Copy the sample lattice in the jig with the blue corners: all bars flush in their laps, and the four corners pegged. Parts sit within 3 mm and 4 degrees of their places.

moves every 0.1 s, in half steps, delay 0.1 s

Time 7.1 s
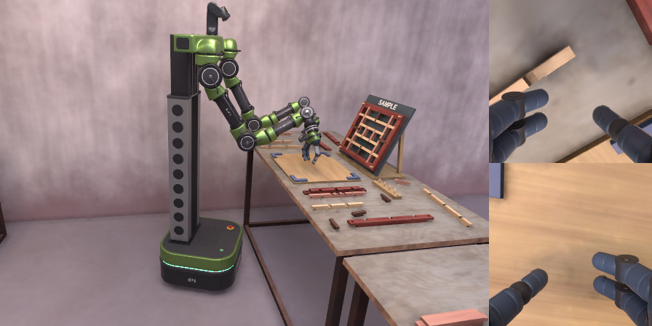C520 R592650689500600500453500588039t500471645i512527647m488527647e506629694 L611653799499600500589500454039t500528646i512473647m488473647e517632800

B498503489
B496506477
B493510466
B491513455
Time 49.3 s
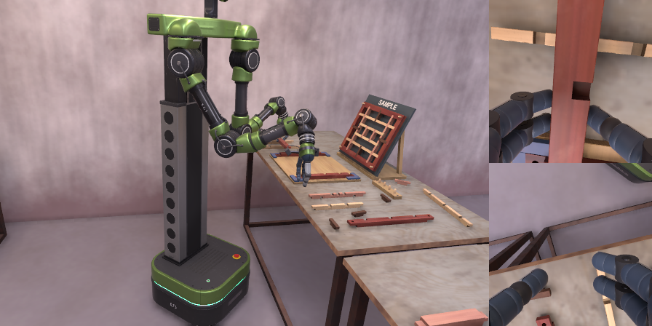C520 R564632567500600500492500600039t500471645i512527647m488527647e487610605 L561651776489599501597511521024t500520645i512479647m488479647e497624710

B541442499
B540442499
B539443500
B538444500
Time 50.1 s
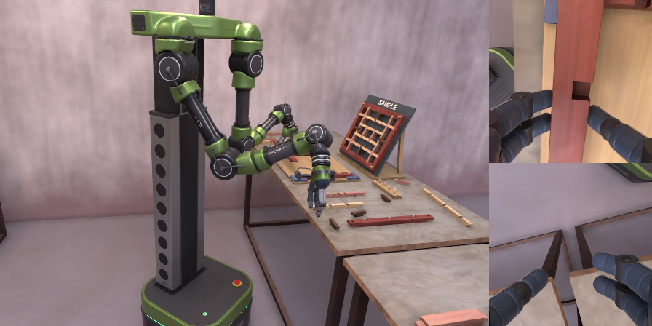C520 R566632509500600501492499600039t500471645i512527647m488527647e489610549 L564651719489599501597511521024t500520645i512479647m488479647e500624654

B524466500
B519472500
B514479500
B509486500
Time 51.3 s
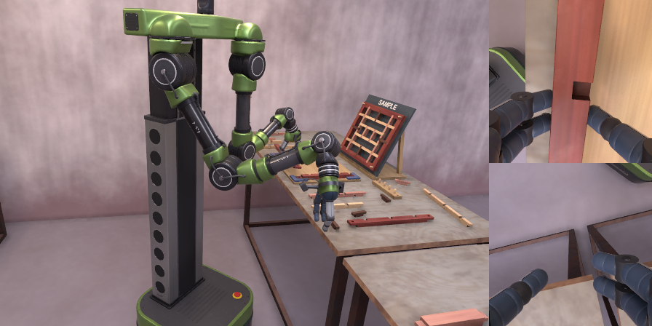C520 R567632492500600501492499600039t500471645i512527647m488527647e489610531 L565651702489599501597511521024t500520645i512479647m488479647e501624637

hold
L498500505
L498504510
L496512521500498500500
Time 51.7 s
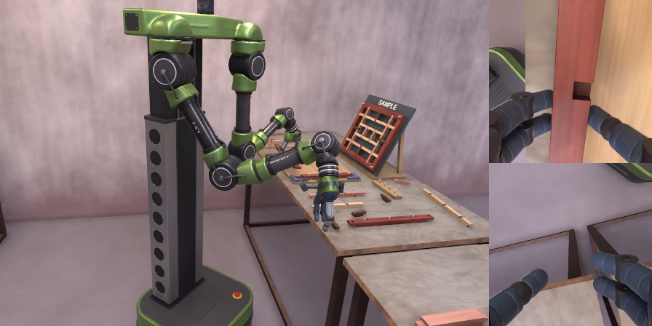C520 R567631493500600500492500600039t500471645i512527647m488527647e489610531 L565652703489599501597511521024t500521645i512479647m488479647e501624637

L496518530
L496524530502496499500
L497528523
L497526512
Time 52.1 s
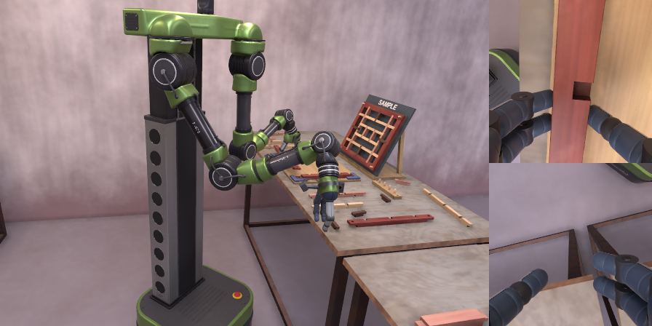C520 R567632493500600500492500600039t500471645i512527647m488527647e489610531 L565656707489599501597511523024t500521645i512479647m488479647e502624638

L498518505
L498510501
hold
hold
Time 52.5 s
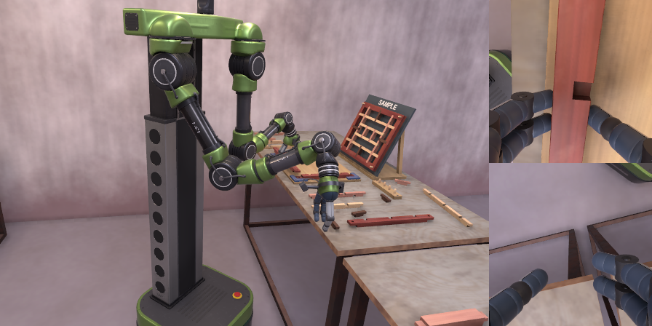C520 R567632493500600500492500600039t500471645i512527647m488527647e489610531 L565659708489599501597510523024t500521645i512479647m488479647e502624638

hold
L504496485
L510494472499502498500
L512494471
L507494482
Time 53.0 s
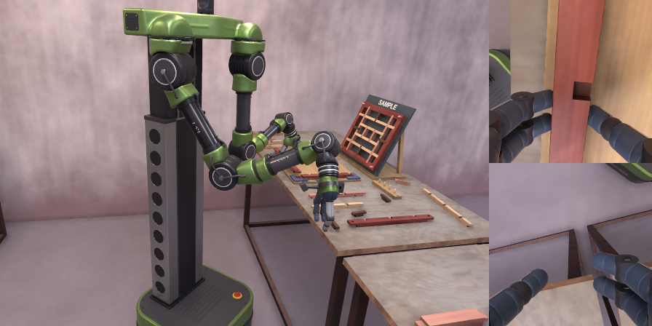C520 R567632493500600500492500600039t500471645i512527647m488527647e489610531 L566658705489599501597510523024t500521645i512479647m488479647e501624637

hold
L499496498
hold
hold
hold
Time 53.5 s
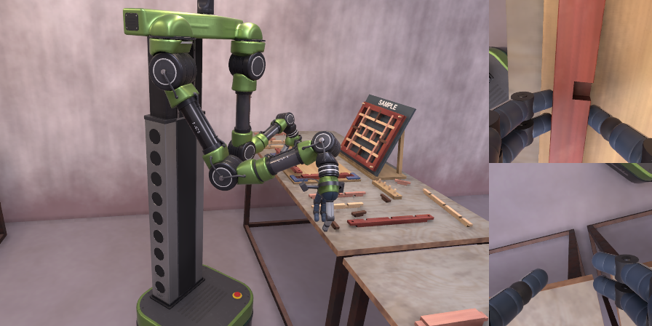C520 R567632493500600500492500600039t500471645i512527647m488527647e489610531 L567658704490599501597510522024t500521645i512479647m488479647e501624637

L497498499502498499500
L497504499
L497510499
L497514499
L497516499
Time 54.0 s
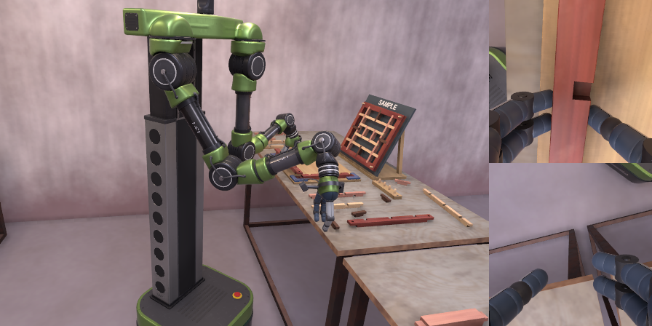C520 R567632493500600500492500600039t500471645i512527647m488527647e489610531 L567660704490599502597510523024t500521645i512479647m488479647e500624636

L497512499
L497510499
L499504498
L500502496
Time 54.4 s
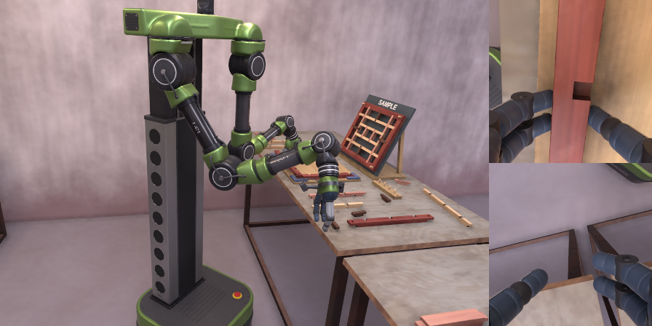C520 R567632493500600500492500600039t500471645i512527647m488527647e489610531 L567662704490599502597510523024t500521645i512479647m488479647e500624636

L499500494
L499498492
L500498496
L503498501
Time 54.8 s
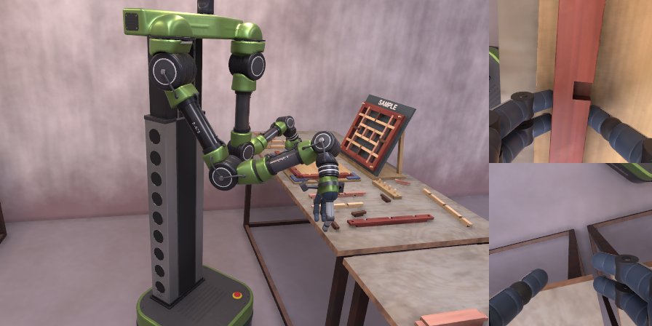C520 R567632493500600500492500600039t500471645i512527647m488527647e489610531 L567662703490599502597510523024t500521645i512479647m488479647e500624635

L505498502497500499500
L505500502499500498500
L501502502500500496500
L498504501502500490500
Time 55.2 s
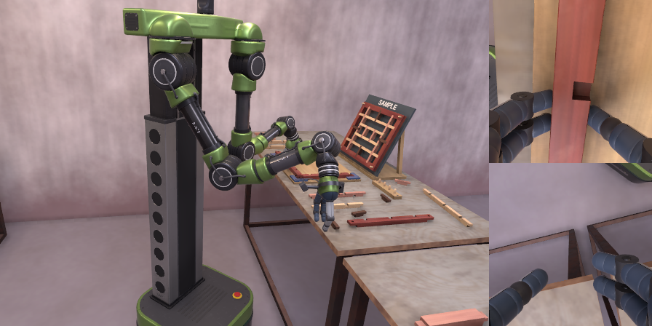C520 R567631493500600500492500600039t500471645i512527647m488527647e489610531 L568662703491600501597509523024t500520645i512479647m488479647e500624636

L496506502503500488500
L494506502503500488500
L494506502
L494506501
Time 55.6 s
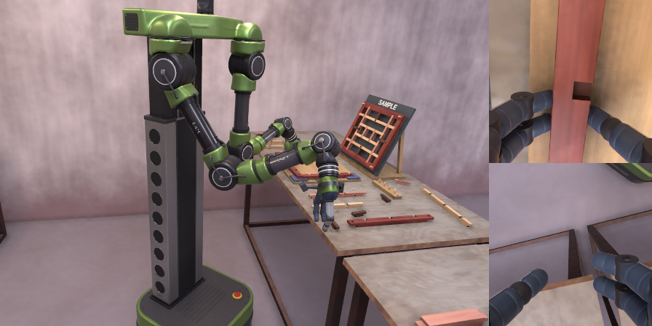C520 R567632492500600500492500600039t500471645i512527647m488527647e489610531 L568664703497600502597502523024t500521645i512479647m488479647e498624633

hold
hold
L497500499
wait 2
Lt500490497i500510497m500510497
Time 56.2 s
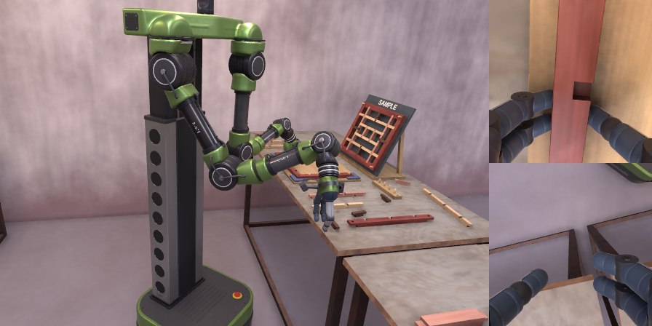C520 R567632493500600500492500600039t500471645i512527647m488527647e489610531 L567664703497600503597502523027t500522646i512479647m488479647e498624633

Lt500501500i500501500m500501500
Lt500502500i500499500m500499500
Lt500502500i500497500m500497500
Lt500503500i500496500m500496500
Lt500506500i500494500m500494500
Lt500507500i500496500m500496500
hold
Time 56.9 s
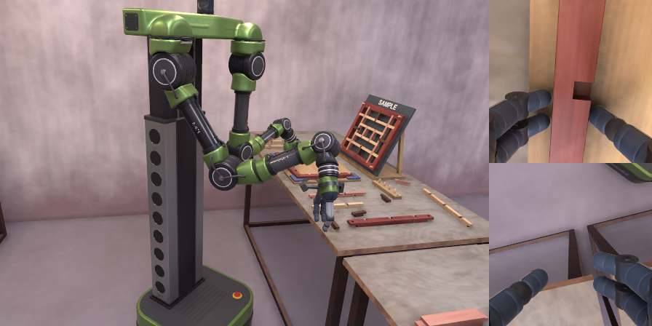C520 R567632493500600500492500600039t500471645i512527647m488527647e489610531 L567664703497600503597502523037t500527645i512473647m488473647e498624633

Lt500505501
hold
L498496501
L498488501t500502500
L499474498
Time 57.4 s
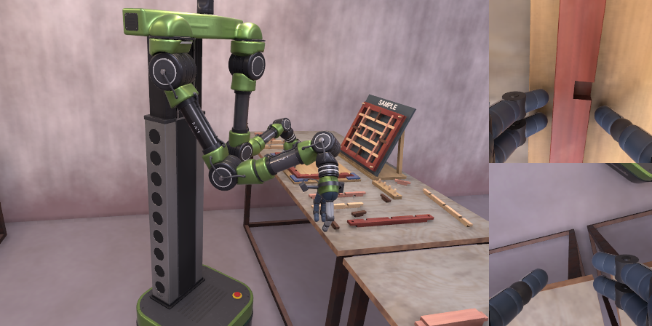C520 R567632492500600500492500600039t500471645i512527647m488527647e489610531 L567664703497600503597502523041t500531646i512473647m488473647e498624633

L501460493500502500500t500498500
L510450478499510498500
L524448455499520498500
L544454425499532498500
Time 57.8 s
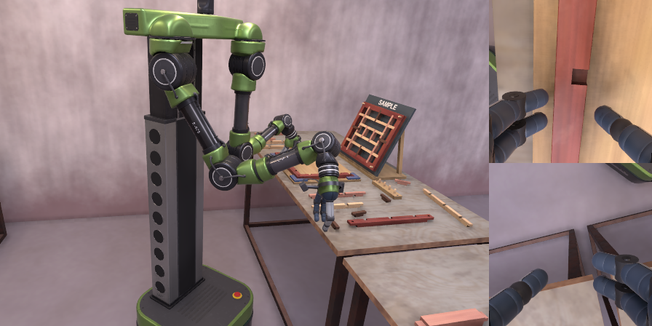C520 R567631493500600500492500600039t500471645i512527647m488527647e489610531 L569657700498600503598502518040t500529646i512473647m488473647e498624633

L562468395500546500500
L572482373498554501500
L578492362497560499500
L583496358497562499500
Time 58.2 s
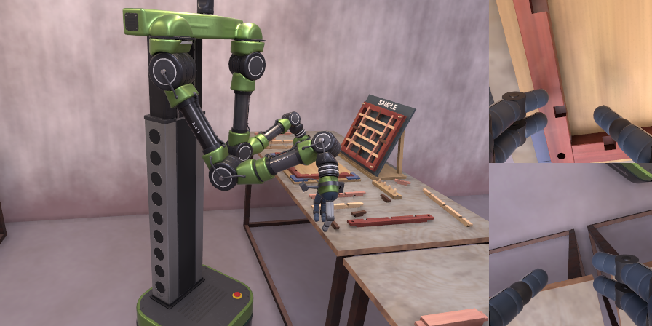C520 R567632492500600500492500600039t500471645i512527647m488527647e489610531 L581653681498600503599502490040t500529646i512473647m488473647e497624634

L584498355497564499500
L583498354497562499500
L583498354497560499500
L584498355496556500500
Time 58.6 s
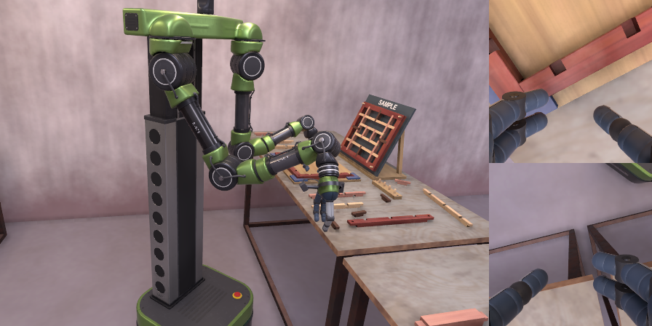C520 R567632493500600500492500600039t500471645i512527647m488527647e489610531 L595653657499600504589502455040t500529646i512473647m488473647e502624638

L584498355496554500500
L584500355496552500500
L583498354497550499500
L585498353497548497500
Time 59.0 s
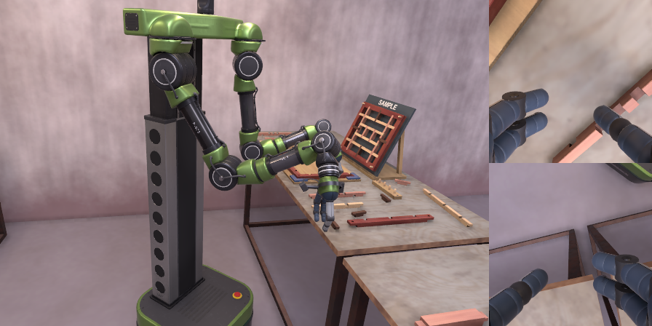C520 R567632493500600500492500600039t500471645i512527647m488527647e489610531 L610653633499600503572502430040t500529646i512473647m488473647e515623639

L585498353497544497500
L586498355496542500500
L584498355497540499500
L584496355497538499500
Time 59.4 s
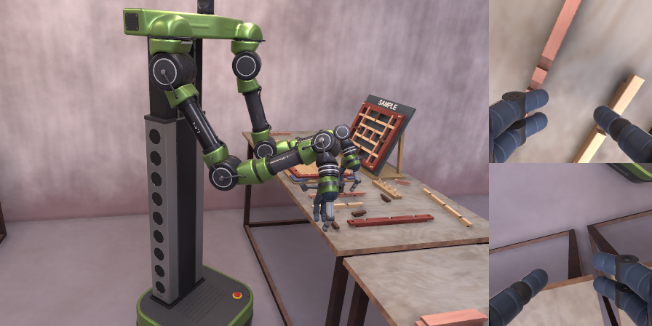C520 R567632493500600500492500600039t500471645i512527647m488527647e489611531 L625653609500600502552502415040t500529646i512472647m488473647e532619634

L586496355497534499500
L586496355497532499500
L585498357497530499500
L576498367497528499500
